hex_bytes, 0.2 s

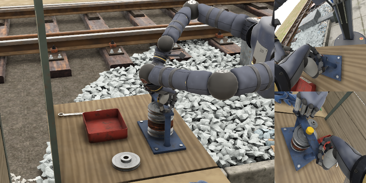R 68 763 1621, 0 100 1, -64 1 -77, 4, tips 17 33 106, 22 59 108, 6 44 68, -10 40 60, -21 40 54. L 117 762 1439, 1 100 0, -64 0 -77, 4, tips 18 -32 106, 18 -60 108, 6 -43 68, -10 -40 60, -21 -40 54. Base. Camera 929, 0 42 91, 100 1 0

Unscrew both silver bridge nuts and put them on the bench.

8038167F17EF80E4ECFFF8008008008008008008008017F18018007F37F87FF7ED7FB8097FF8147F14E9FFF8008008008008008008008007F28017F47F57F78017ED800800800
